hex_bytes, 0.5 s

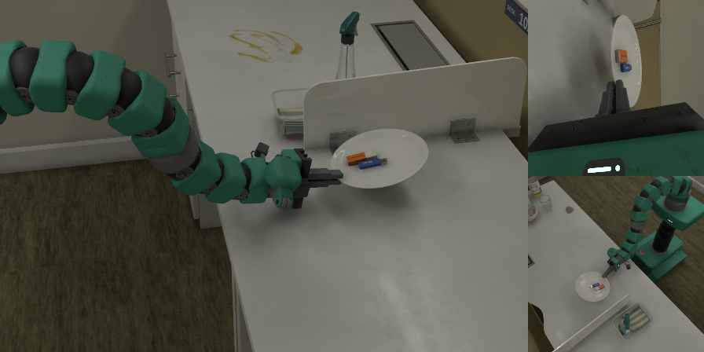R 133 971 1467, 92 19 35, 18 -98 8, 3. Camera 1778, -1 55 84, 100 1 0

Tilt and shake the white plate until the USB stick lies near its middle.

80281084F81080B801FFF
